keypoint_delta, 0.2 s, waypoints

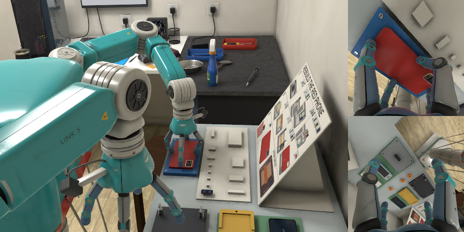R -84 402 456, 0 100 0, 2 0 100, 126, tips 0 -73 123, 72 0 123, 0 72 123, -72 0 123. L 1 659 1055, -1 100 0, 99 1 -15, 62, tips 0 36 122, 80 0 120, 0 -39 122, -80 0 120. Base. Camera 687, -2 45 89, 100 5 0

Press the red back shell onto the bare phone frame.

R501500500 L499489499515499500486500504t500509501i516500489m500495501r484500489 B500500500
